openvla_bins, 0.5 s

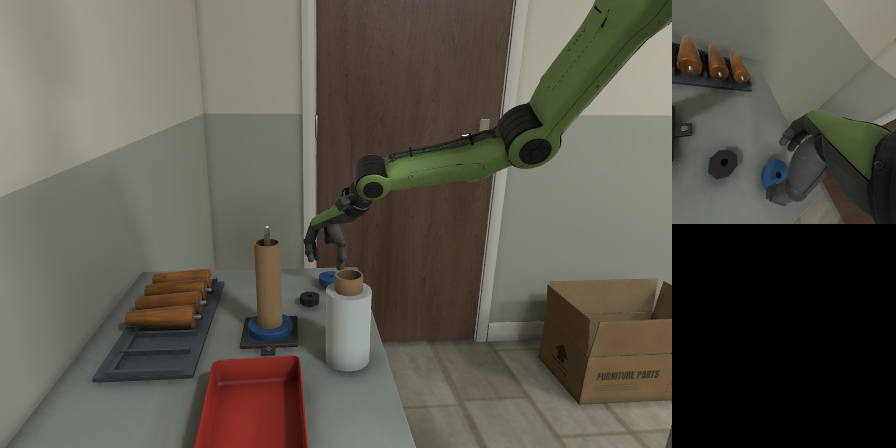R -20 77 999, -1 95 30, -73 -21 64, 62, tips 15 8 124, 24 85 125, 6 84 125, -10 41 61. Camera 1251, 1 -95 -30

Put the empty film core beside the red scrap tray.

96 90 53 129 99 119 166 128 128 128 128 128 128 128 128 128 128 127 130
